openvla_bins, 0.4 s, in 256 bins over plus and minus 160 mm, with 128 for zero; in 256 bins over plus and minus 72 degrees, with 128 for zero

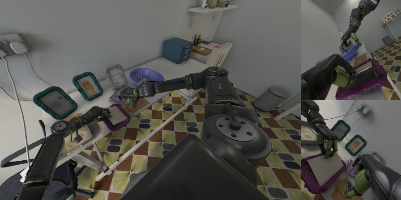R -157 17 635, -26 56 79, -86 -50 7, 34, tips 15 13 110, 15 80 111, 6 44 75, -10 40 66, -21 39 60. L -261 100 624, 43 24 87, -52 85 2, 3, tips 15 -34 125, 24 -50 126, 6 -53 124, -10 -43 56, -22 -42 51. Base. Camera 577, 0 -68 -73

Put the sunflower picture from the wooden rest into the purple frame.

139 127 149 124 140 132 90 128 128 128 128 128 128 128 128 128 128 128 128 128 128 128 130 125 130 113 117 139 69 128 136 127 128 112 127 128 119 129 128 128 131 127 128 130 128 128 128
